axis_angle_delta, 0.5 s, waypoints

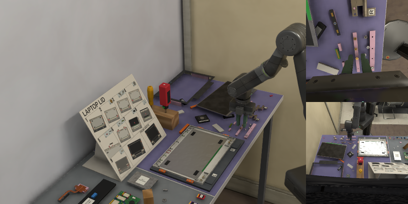R 473 163 32, 0 0 -100, -79 -62 0, 20. Base. Camera -906 1013 1142, 82 -25 -52, -33 -94 -7

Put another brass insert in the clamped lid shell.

position: 0.0 0.1 -0.8; gripper: 1.7
